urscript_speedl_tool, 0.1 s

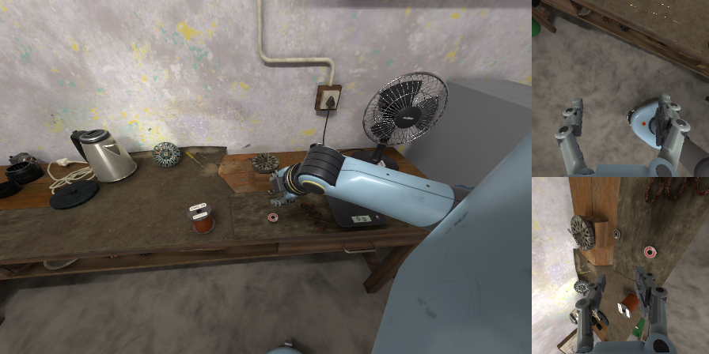R 30 381 388, -29 77 58, 24 64 -73, 48. L -480 314 -5, -15 92 36, 90 -3 44, 104. Camera 539, 0 65 76, 100 0 0

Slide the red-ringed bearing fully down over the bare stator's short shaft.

speedl(in_tool([0.008, 0.084, 0.111, 0.00, 0.00, 0.00]), a=5) # right
rq_move(136) # right
speedl(in_tool([-0.050, -0.011, 0.119, 0.00, 0.00, 0.00]), a=5) # left
rq_move(0) # left
